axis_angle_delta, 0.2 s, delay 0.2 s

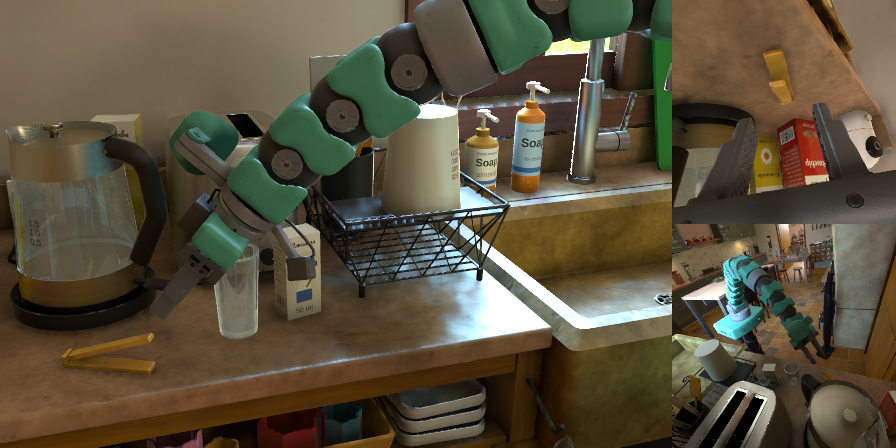R 797 -220 101, 63 -16 -76, 24 97 -1, 44. Camera 700 537 469, -10 -93 -36, -99 11 -1

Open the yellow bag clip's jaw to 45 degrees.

position: 1.7 -0.5 -1.4; rotation: -0.11 -0.94 -0.32 3.1
